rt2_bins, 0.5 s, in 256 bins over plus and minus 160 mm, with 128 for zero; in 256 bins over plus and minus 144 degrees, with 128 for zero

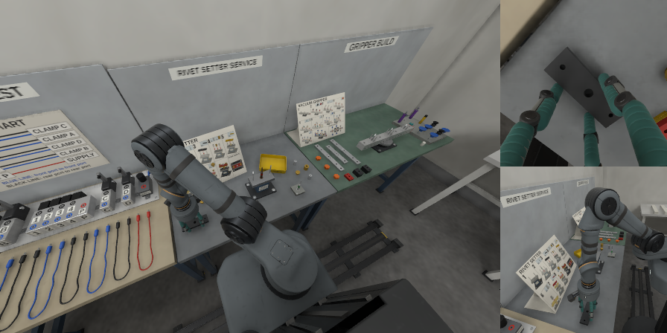R 416 256 25, 1 1 -100, 100 1 1, 60. Camera 12 138 823, 60 -26 -75, -40 -92 0

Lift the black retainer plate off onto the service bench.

0 128 128 119 128 128 128 104
